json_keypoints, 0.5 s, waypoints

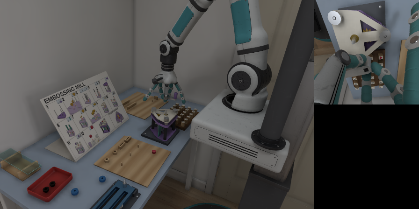R 434 -79 200, 0 0 -100, 54 -84 0, 12, tips 0 -14 146, 100 -33 140, 8 11 146, -8 11 147, -89 -29 145. Base. Camera -65 792 686, 47 -75 -46, -83 -55 5
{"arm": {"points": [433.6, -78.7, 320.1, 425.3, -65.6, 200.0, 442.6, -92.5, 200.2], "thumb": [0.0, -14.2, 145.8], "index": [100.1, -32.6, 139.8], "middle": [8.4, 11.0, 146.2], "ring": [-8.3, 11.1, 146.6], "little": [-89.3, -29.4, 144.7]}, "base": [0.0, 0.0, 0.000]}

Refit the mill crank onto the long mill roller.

{"arm": {"points": [406.6, -50.6, 319.9, 401.6, -41.1, 199.9, 410.9, -59.2, 199.9], "thumb": [0.0, 0.1, 136.5], "index": [100.0, -32.6, 140.3], "middle": [-0.2, -0.3, 138.2], "ring": [0.2, -1.2, 138.2], "little": [-88.9, -29.4, 144.9]}, "base": [-0.1, 0.1, 0.000]}
